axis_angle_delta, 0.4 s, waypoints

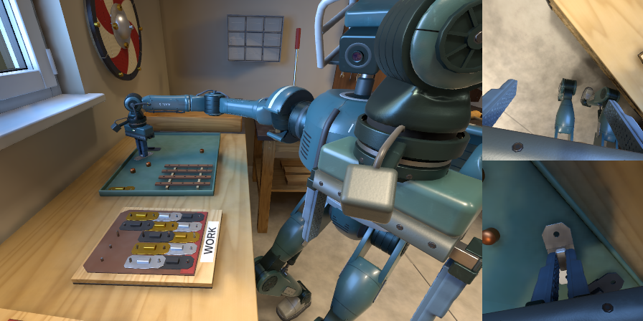R 425 -638 26, 0 0 -100, 46 -89 0, 11. L 415 243 250, 0 0 -100, 0 -100 0, 110. Base. Camera 613 307 455, -52 -72 -46, -82 58 2

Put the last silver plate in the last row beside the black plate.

right position: 0.2 0.5 3.7; rotation: 0.00 -0.03 1.00 3.0; gripper: 0.0
left position: 0.0 0.0 0.0
base: 0.0 0.0 0.0
